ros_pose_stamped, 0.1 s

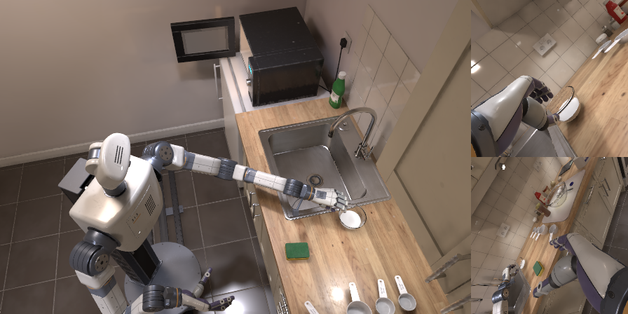R 486 -117 243, 39 91 -16, 85 -42 -31, 96, tips 15 -12 123, 21 106 124, 4 106 125, -13 107 122, -28 104 102. L 796 401 87, 63 18 -76, -77 0 -64, 36, tips 15 -21 124, 21 -73 125, 4 -72 125, -12 -73 122, -27 -75 109. Base. Camera 709 -414 1497, -25 52 -82, 92 39 -3
right_pose: {position: {x: 0.4863, y: -0.1169, z: 0.2429}, orientation: {x: -0.695, y: -0.314, z: -0.478, w: 0.436}}
right_gripper: {position: 0.0960}
right_thumb: {thumb_x: 0.0149, thumb_y: -0.0120, thumb_z: 0.1231}
right_index: {index_x: 0.0211, index_y: 0.1056, index_z: 0.1242}
right_middle: {middle_x: 0.0039, middle_y: 0.1063, middle_z: 0.1253}
right_ring: {ring_x: -0.0126, ring_y: 0.1067, ring_z: 0.1216}
right_little: {little_x: -0.0282, little_y: 0.1044, little_z: 0.1022}
left_pose: {position: {x: 0.7958, y: 0.4007, z: 0.0867}, orientation: {x: -0.686, y: 0.639, z: -0.178, w: 0.298}}
left_gripper: {position: 0.0364}
left_thumb: {thumb_x: 0.0152, thumb_y: -0.0209, thumb_z: 0.1240}
left_index: {index_x: 0.0208, index_y: -0.0725, index_z: 0.1254}
left_middle: {middle_x: 0.0041, middle_y: -0.0721, middle_z: 0.1254}
left_ring: {ring_x: -0.0120, ring_y: -0.0733, ring_z: 0.1215}
left_little: {little_x: -0.0274, little_y: -0.0751, little_z: 0.1095}
base: {forward: 0.0000, left: 0.0000, turn_left: 0.000}

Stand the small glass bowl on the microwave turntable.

right_pose: {position: {x: 0.4860, y: -0.1169, z: 0.2431}, orientation: {x: -0.694, y: -0.314, z: -0.479, w: 0.436}}
left_pose: {position: {x: 0.8047, y: 0.4023, z: 0.0617}, orientation: {x: -0.686, y: 0.639, z: -0.178, w: 0.299}}
left_gripper: {position: 0.0367}
left_thumb: {thumb_x: 0.0153, thumb_y: -0.0210, thumb_z: 0.1240}
left_index: {index_x: 0.0207, index_y: -0.0722, index_z: 0.1249}
left_middle: {middle_x: 0.0041, middle_y: -0.0725, middle_z: 0.1246}
left_ring: {ring_x: -0.0119, ring_y: -0.0734, ring_z: 0.1215}
left_little: {little_x: -0.0274, little_y: -0.0750, little_z: 0.1095}
base: {forward: -0.0001, left: 0.0001, turn_left: 0.000}
